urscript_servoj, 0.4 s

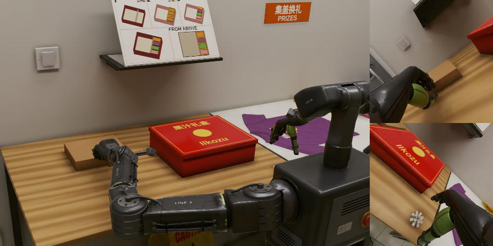R joints 125 59 -97 133 84 -82 70, 389 -182 99, -1 -1 -100, 100 8 -1, 96, tips 15 -12 123, 21 101 126, 4 106 125, -13 106 122, -27 102 104. L joints 79 67 -79 91 38 -29 51, 654 381 44, 57 -2 -82, -82 2 -57, 13, tips 15 -33 124, 21 -61 125, 4 -60 125, -12 -62 121, -28 -63 109. Torso joints 264. Base. Camera -619 845 731, 79 -48 -37, -50 -86 4
servoj([2.1828, 1.0237, -1.6994, 2.3189, 1.4698, -1.4310, 1.2289]) # right
rq_move(0) # right
set_thumb([0.015, -0.012, 0.123]) # right
set_index([0.021, 0.101, 0.126]) # right
set_middle([0.004, 0.106, 0.125]) # right
set_ring([-0.013, 0.106, 0.122]) # right
set_little([-0.027, 0.102, 0.104]) # right
servoj([1.3842, 1.1675, -1.3753, 1.5964, 0.6704, -0.5128, 0.8927]) # left
rq_move(221) # left
set_thumb([0.015, -0.033, 0.124]) # left
set_index([0.021, -0.061, 0.125]) # left
set_middle([0.004, -0.060, 0.125]) # left
set_ring([-0.012, -0.062, 0.121]) # left
set_little([-0.028, -0.063, 0.109]) # left
set_torso([0.264])
set_base([0.000, 0.000, 0.0000])

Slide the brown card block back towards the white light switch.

set_thumb([0.015, -0.013, 0.123]) # right
set_index([0.021, 0.106, 0.124]) # right
set_little([-0.028, 0.105, 0.102]) # right
servoj([1.3698, 1.1037, -1.3790, 1.5062, 0.6651, -0.4821, 0.8777]) # left
rq_move(222) # left
set_thumb([0.015, -0.032, 0.124]) # left
